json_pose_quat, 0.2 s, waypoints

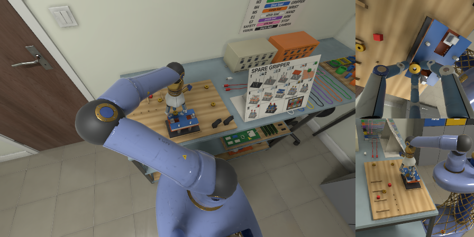R 431 29 114, 0 0 -100, -100 7 0, 28, tips 0 -22 147, 19 11 146, -19 11 147. Base. Head -15 57. Camera 7 133 729, 52 -14 -84, -27 -96 0
{"arm": {"position": [0.431, 0.029, 0.114], "rotation": [0.001, -0.682, 0.731, 0.001], "gripper": 0.028, "thumb": [0.000, -0.022, 0.147], "index": [0.019, 0.011, 0.146], "middle": [-0.019, 0.011, 0.147]}, "base": [0.000, 0.000, 0.000], "head": [-0.269, 0.999]}

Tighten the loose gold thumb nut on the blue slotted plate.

{"arm": {"rotation": [0.000, -0.822, 0.570, 0.001], "gripper": 0.029}}
